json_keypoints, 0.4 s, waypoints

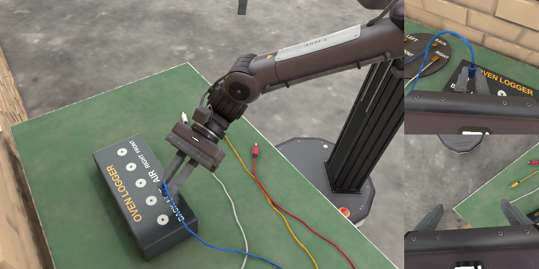R 437 71 288, 0 0 -100, 0 100 0, 110. L 589 563 139, 55 69 -47, 81 -59 7, 12. Camera 507 919 683, 3 -68 -74, -100 -4 0
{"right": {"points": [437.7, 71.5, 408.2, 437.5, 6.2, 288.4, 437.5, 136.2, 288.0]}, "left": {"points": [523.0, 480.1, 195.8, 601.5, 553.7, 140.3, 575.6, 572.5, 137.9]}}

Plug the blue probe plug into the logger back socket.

{"right": {"points": [437.6, 71.6, 408.4, 437.6, 6.3, 288.6, 437.2, 136.3, 288.2]}, "left": {"points": [529.6, 498.2, 157.2, 602.8, 579.0, 106.0, 586.7, 591.2, 106.1]}}
